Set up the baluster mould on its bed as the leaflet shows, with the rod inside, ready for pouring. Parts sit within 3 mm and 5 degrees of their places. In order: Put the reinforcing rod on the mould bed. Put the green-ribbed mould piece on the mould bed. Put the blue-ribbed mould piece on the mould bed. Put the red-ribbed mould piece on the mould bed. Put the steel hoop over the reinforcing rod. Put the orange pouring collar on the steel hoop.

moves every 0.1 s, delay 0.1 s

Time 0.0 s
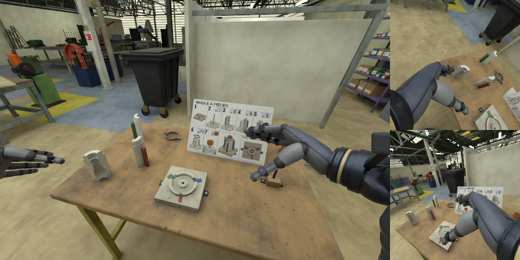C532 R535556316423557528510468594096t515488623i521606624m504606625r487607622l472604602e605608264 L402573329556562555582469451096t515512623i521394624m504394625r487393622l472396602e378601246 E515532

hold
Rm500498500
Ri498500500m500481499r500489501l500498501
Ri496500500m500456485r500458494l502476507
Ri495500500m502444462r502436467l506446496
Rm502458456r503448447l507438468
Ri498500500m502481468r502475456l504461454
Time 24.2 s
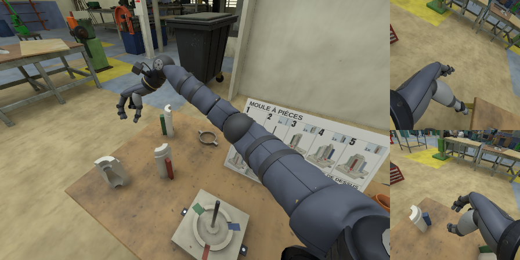C541 R444583365483591461406498535037t515521624i523572625m506573626r490540566l478539560e533567331 L363570258516562577595470505096t515512623i521394624m504394625r487393622l472396602e389598175 E481541

R516499525516491495500i500499500
R517500524516490495500
R516501524516490496500
R516500524516491497500
R516501524516491497500
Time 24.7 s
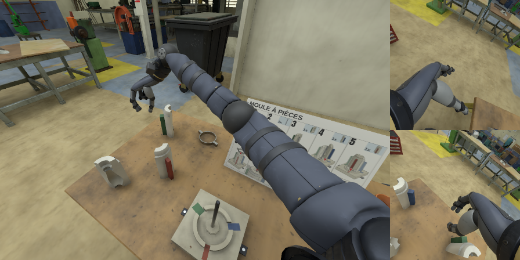C541 R453584380497599488401499517034t515522624i523571625m506571626r490540566l478539560e533560332 L363570258516562577595469505096t515512623i521394624m504394625r487393622l472396602e389598175 E481541

R516502523516491498500
R516503522516491499500
R516504521516490499500
R516504520517490499500
R514505519516491500500
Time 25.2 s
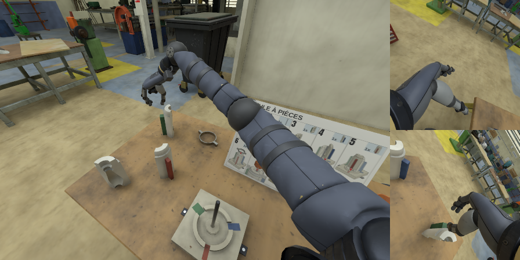C541 R462585393499598518400499498034t515522624i523571625m506571626r490540566l478539560e538561333 L363570258516562577595469505096t515512623i521394624m504394625r487393622l472396602e389598175 E481541

R512507516514492501500
R510508512512493501500e517509501
R506508508510494501500
R503507504507496501500
R502504501
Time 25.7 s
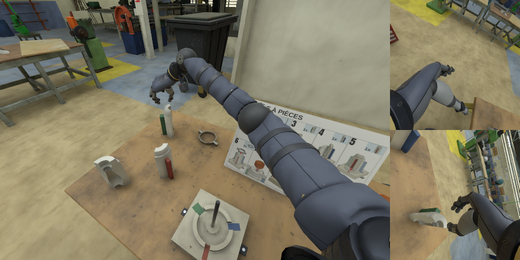C541 R467588401494591540401500485034t515522624i523571625m506571626r490540566l478539560e545566334 L363570258516562577595470505096t515512623i521394624m504394625r487393622l472396602e389598175 E481541

hold
hold
hold
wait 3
R500508500
R500516499
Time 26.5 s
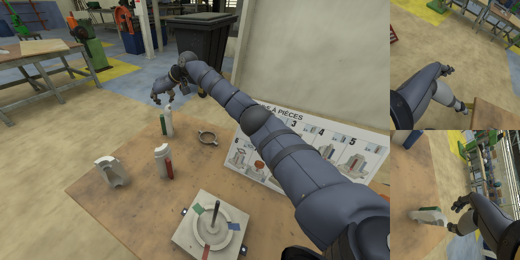C541 R467589401493591542401500484034t515522624i523571625m506571626r490540566l478539560e546567334 L363570258516562577595470505096t515512623i521394624m504394625r487393622l472396602e389598175 E481541

R500519499
R500518500
R500517500501499500500
R500514500
R500508500500500500500
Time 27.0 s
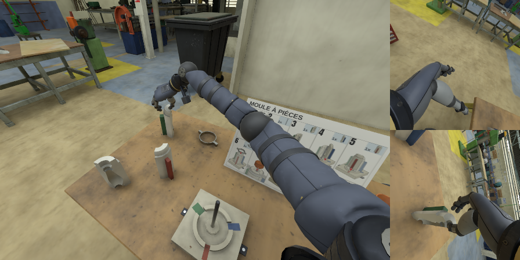C541 R467599401493590542401500483034t515522624i523571625m506571626r490540566l478539560e547572333 L363570258516562577595469505096t515512623i521394624m504394625r487393622l472396602e389598175 E481541

hold
hold
Rt500504500i500496500m500495500
Rt500505500i500495500
Ri500495500m500494500
Rt500504500i500495500m500494500
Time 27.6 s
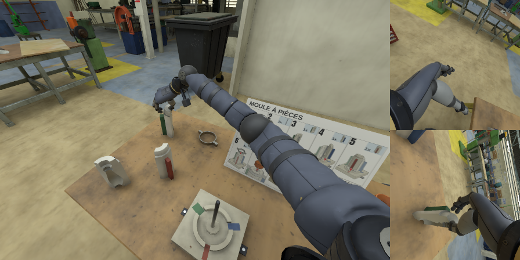C541 R467600401493591542401500484026t515525624i523567625m506567626r490540566l478539560e547573333 L363570258516562577595469505096t515512623i521394624m504394625r487393622l472396602e389598175 E481541

Rt500504500i500495500m500494500
Rt500504500i500495500m500494500
Rt500499500i500495500m500494500
Rt500499500i500495500m500494500
Ri500494500m500499500
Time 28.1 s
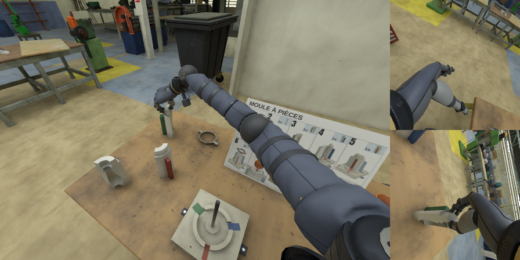C541 R467600401493590542401500484017t515527625i524560626m506559626r490540566l478539560e547573333 L363570258516562577595470505096t515512623i521394624m504394625r487393622l472396602e389598175 E481541

Ri500494500m500500499
Rt500508498i500498499m500496498
Rt501517496i499494497m499492497r500501498l501501498
Rt502520494i498493496m499491496r500500497
Rt502518495i498491496l501500497
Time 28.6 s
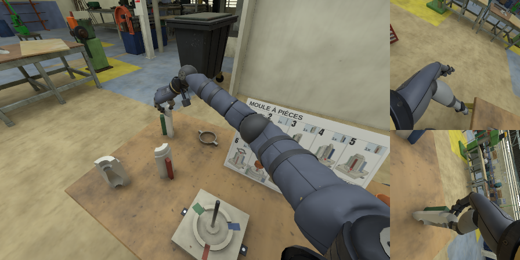C541 R467600401493591542401500483014t515528624i524558626m506557625r490540565l479539559e547573333 L363570258516562577595469505096t515512623i521394624m504394625r487393622l472396602e389598175 E481541

R501500500i498490496m500491496r500500497l500500498
Rr500500497l500500498
Rl500500498
Rr500500497l500501498
hold
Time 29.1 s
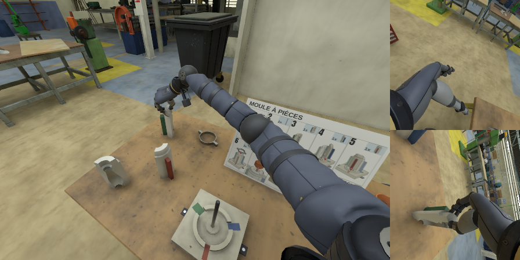C541 R467600401493590542401500484014t515528624i525558626m507557625r491540560l479540554e547573333 L363570258516562577595469505096t515512623i521394624m504394625r487393622l472396602e389598175 E481541

R500499501r500501497l500501498
R500493501
R500488500
R500488499t500519495m499490496r499501499l500501498
Rt501521493i497489496m499489495r499501499
R500496499t501523492i497488495m499488494
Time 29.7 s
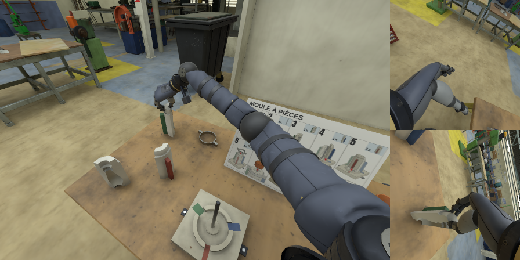C541 R467597401493591542401500484013t516529625i524558625m507556626r490541557l478541552e547571333 L363570258516562577595469505096t515512623i521394624m504394625r487393622l472396602e389598175 E481541

Rt501524492r500501499
R500497499t501523492
R500495499r500501499 L500497499
R500491499e501492500 L500493499e500494500
R500487499e501486500 L501489499e502489499
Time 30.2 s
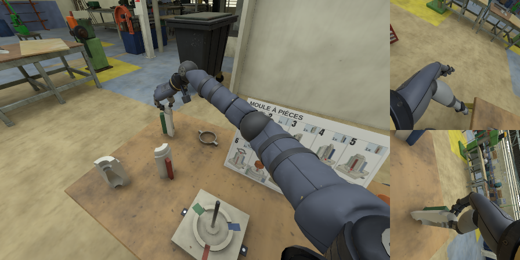C541 R467596401493591542401500484013t516529624i524558625m508556626r490542556l478542551e547570333 L363569258516562577595470505096t515512623i521394624m504394625r487393622l472396602e389597175 E481541

R500483499e501483500 L501485499e502485499
R501480499e500481500 L501482499e500482500
R501476499e500479500 L500478499e498479501
R500472499e500477501 L500474499e496476502
R500474499e500478500 L500476499e497477501
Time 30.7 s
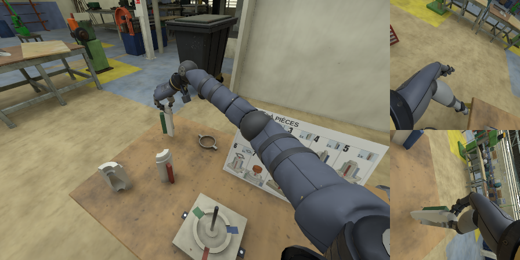C541 R467596401493591542401500484013t516529624i524558625m508556626r490543556l478542551e547569333 L363569258516562577595469505096t515512623i521394624m504394625r487393622l472396602e388596176 E481541

R500478499e500480500 L500480500e500480500
R500480499e500480500 L500481500e501481500
R500478499e500479500 L501480499e501480500
R501477499e500479500 L501479499e500479500
R501477499e500479500 L501478499e499479500
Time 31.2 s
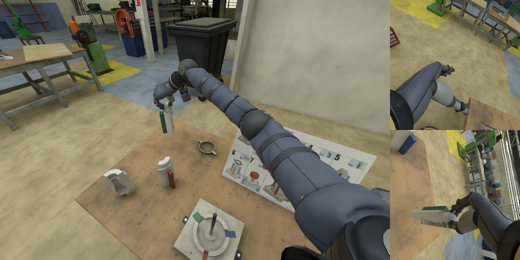C541 R467595401493591542401500484013t516529624i524558625m508556626r490543556l478542551e547569333 L363568258516562577595469505096t515512623i521394624m504394625r487393622l472396602e388595176 E481541

R500479499e500479500 L500480499e500480500
R500479499e500480500 L500481499e501481500
R500478499e500479500 L500480499e500480500
R500478499e500479500 L501480499e500480500
R501478499e500480500 L501481499e500481500
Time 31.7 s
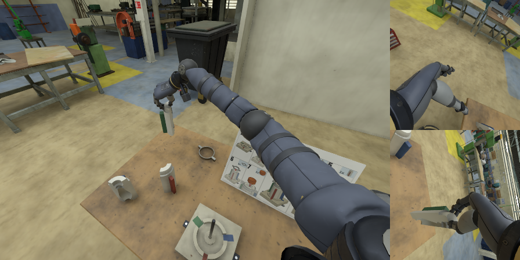C541 R467595401493591542401500484013t516529624i524558625m508556626r490543556l478542551e547568333 L363568258516562577595469505096t515512623i521394624m504394625r487393622l472396602e388595176 E481541

R501479499e500481500 L500481500e500481500
R500480499e500481500 L500481500e501481500
R500479499t500523492i498489496m498487493e500479500 L500480499e501480500
R500477499e500478500 L500479499e500480500
R501477499e500479500 L501479499e500479500
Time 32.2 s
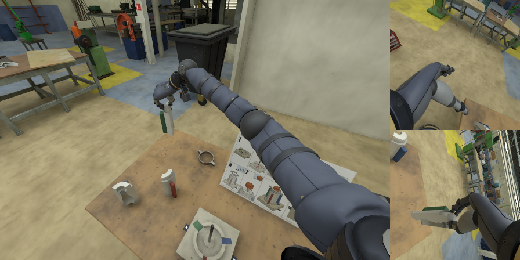C541 R467596401493591542401500484013t516529624i524558625m507556626r490543556l478542551e547569333 L363568258516562577595469505096t515512623i521394624m504394625r487393622l472396602e388596176 E481541

R501478499e500479500 L501479499e500479500
R500477499e500478500 L501479499e500479500
R500478499e500479500 L500480499e501480500
R500478499e500479500 L500479499e501480500
R500477499e500478500 L500478499e500479500
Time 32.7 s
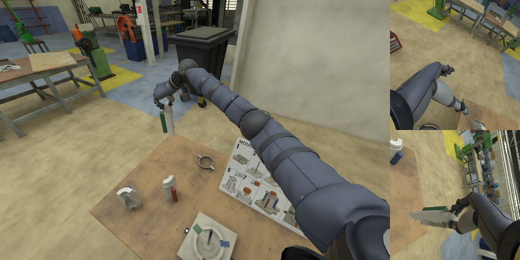C541 R467596401493591542401500484013t516529624i524558625m507556626r490543556l478542551e547569333 L363568258516562577595469505096t515512623i521394624m504394625r487393622l472396602e388596176 E481541

R500476499e500478500 L501479499e500479500
R501478499e501479500 L501480499e501480499
R501482499e501481500 L500483499e503482498
R501486499e501485500 L500488499e504486498
R500490499e500491500 L501492499e502492499
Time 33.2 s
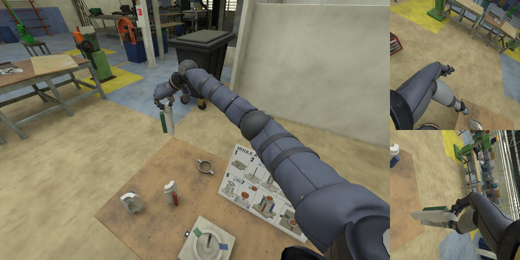C541 R467597401493591542401500484013t516529624i524558625m507556626r490543556l478542551e547570333 L363569258516562577595470505096t515512623i521394624m504394625r487393622l472396602e389597175 E481541

Re500495500
hold
hold
L500499499
R501497498
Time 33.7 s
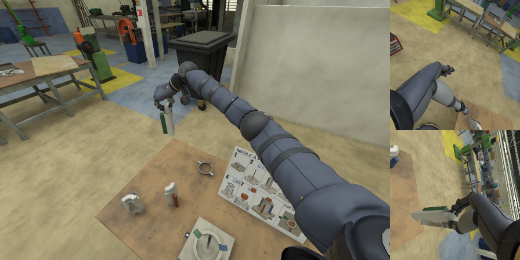C541 R467597401493591542401500484013t516529624i524558625m507556626r490543556l478542551e547571333 L363570258516562577595469505096t515512623i521394624m504394625r487393622l472396602e389598175 E481541

E499502
E494516
E485542
E476567
E473577
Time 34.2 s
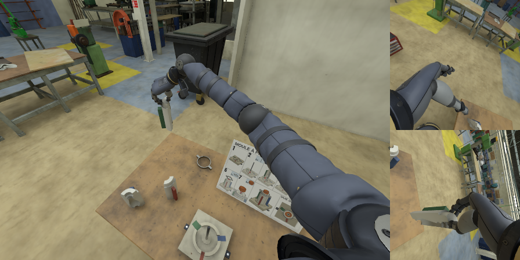C547 R461595401492591542402500480013t516529624i524558625m507556626r490543556l478542551e543569335 L362568254513562577595469508096t515512623i521394624m504394625r487393622l472396602e391596172 E479547

E478563
hold
hold
hold
hold
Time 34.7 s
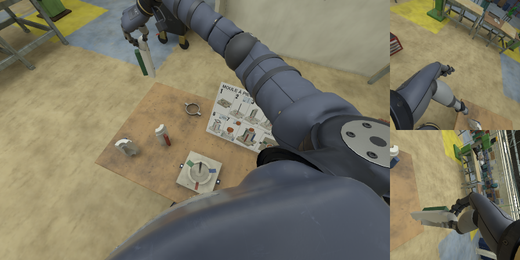C561 R446590400488591541404500471013t516529624i524558625m507556626r490543556l478542551e534564342 L360563245506562578594469516096t515512623i521394624m504394625r487393622l472396602e397591166 E474562

hold
hold
hold
R503501496500501500500
R507505491500503500500
R514512486500506500500m498486492
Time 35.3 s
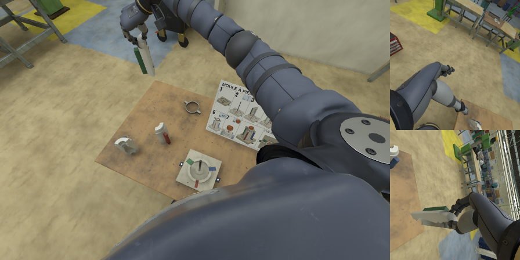C562 R447592399489591541404500473013t516529624i524558625m507556626r490543556l478542551e537566343 L360563245506562578594469516096t515512623i521394624m504394625r487393622l472396602e397591166 E474562

R520518480500508501500
R525524476500509501500
R528528473499510501500
R529530471499511501500
R528530469500512501500
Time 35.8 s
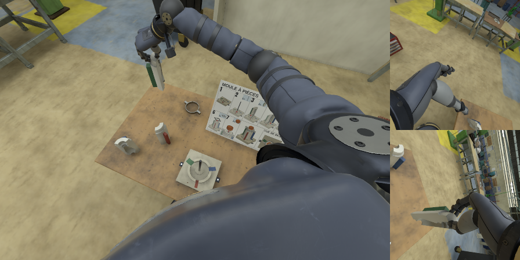C562 R461606386495591542400498491013t516529624i524557625m507556625r490543556l478542551e557579339 L360563245506562578594469516096t515512623i521394624m504394625r487393622l472396602e397591166 E474562

R528530467500512501500
R527529466500512501500
R525527464500513501500
R524526461500513501500
R522525459500513501500
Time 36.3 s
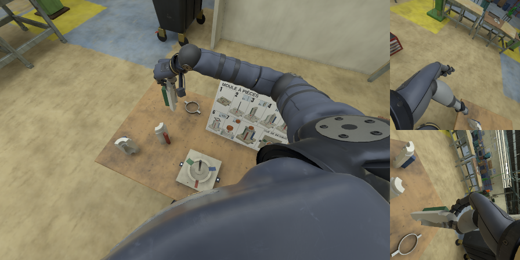C562 R475623367503590543401496515013t516529624i524557625m507556625r490543556l478542551e575590329 L360563245506562578594469516096t515512623i521394624m504394625r487393622l472396602e397591166 E474562

R519523457500513501500
R517520455500513501500
R515518454500514500500
R513517453500514500500
R511515451500513501500
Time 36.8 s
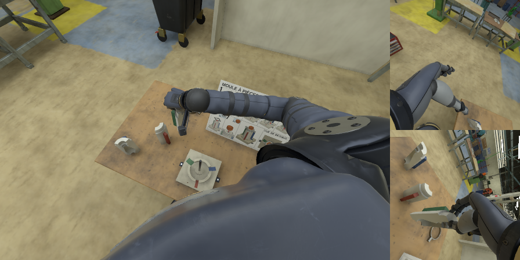C562 R485635342512590541408494540013t516529624i524557625m507556625r490543556l478542551e581603317 L360563245506562578594469516096t515512623i521394624m504394625r487393622l472396602e397591166 E474562

R511513450500512501500e496524475
R510512450501512500500e493524474
R510511452501512500500e491524472
R510511454500511500500e492522470
R511510459500510500500e495518472
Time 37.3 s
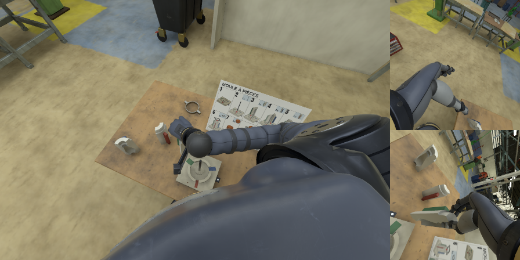C562 R491642316519591538420492559013t516529624i524557625m507556625r490543556l478542551e579616301 L360563245506562578594469516096t515512623i521394624m504394625r487393622l472396602e397591166 E474562

R511509465501508500500
R511508474501506500500
R510506481500505500500
R507504488
R505502493500501499500
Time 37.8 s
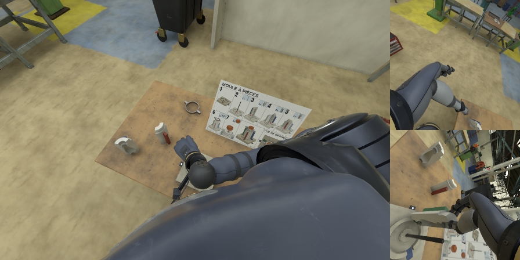C562 R497647302523590536427491567013t516529624i524557625m507556625r490543556l478542551e580620291 L360563245506562578594470516096t515512623i521394624m504394625r487393622l472396602e396591166 E474562

R503501497
hold
Rt500523492i498490497
hold
hold
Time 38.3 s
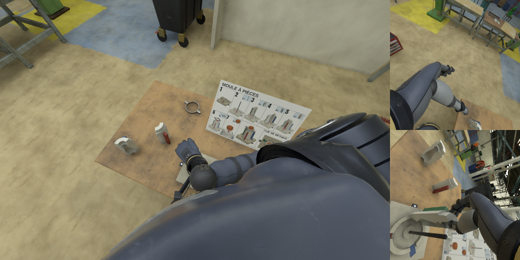C562 R497647302524590536427492568013t516529624i525557626m507556625r490543556l478542551e580620290 L360563245506562578594469516096t515512623i521394624m504394625r487393622l472396602e397591166 E474562

R501499498
R503501497499499499500
R506503496499498497500
R507503496499498497500
R505502496499498498500
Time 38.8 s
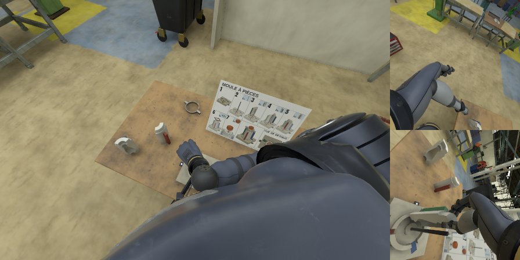C562 R500649300526590536425495566013t516529624i525557626m507556625r490543556l478542551e582620290 L360563245506562578594469516096t515512623i521394624m504394625r487393622l472396602e397591166 E474562

R503500497
hold
R500499499500500499500
hold
R500499500
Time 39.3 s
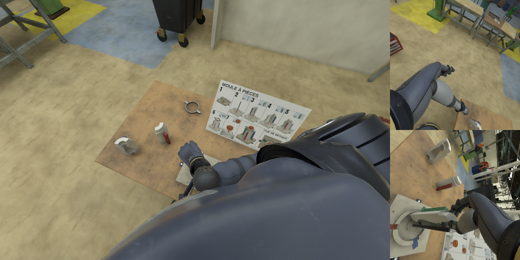C562 R501649300527590536424497565013t516529624i525557626m507556625r490543556l478542551e583619290 L360563245506562578594469516096t515512623i521394624m504394625r487393622l472396602e397591166 E474562

hold
hold
hold
R501499500499499501500
R501500500
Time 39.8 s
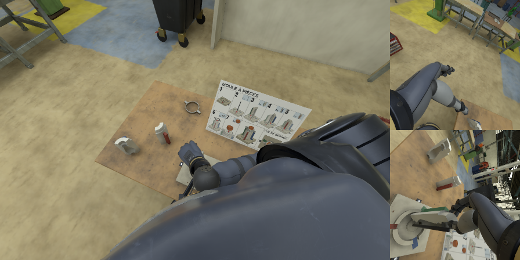C562 R501649300526590535424497565013t516529624i525557626m507556625r490543556l478542551e583619290 L360563245506562578594469516096t515512623i521394624m504394625r487393622l472396602e397591166 E474562

R501500499499499501500
R501501499
R501502499
R500503500
R499502500
